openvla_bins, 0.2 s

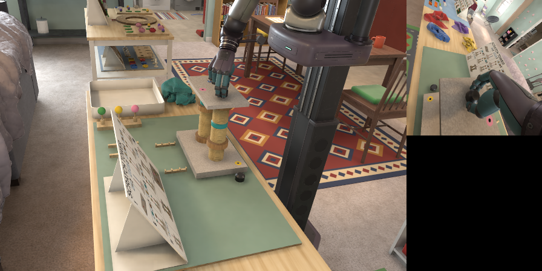R 69 -150 1160, -7 86 51, -34 46 -82, 29, tips 15 25 124, 23 68 125, 6 69 125, -10 43 56, -22 42 51. Base. Camera 773, 8 -86 -51

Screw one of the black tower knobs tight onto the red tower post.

128 128 128 121 200 172 37 128 130 127 128 127 128 128 127 128 128 128 128 128 128 128 128 128 128
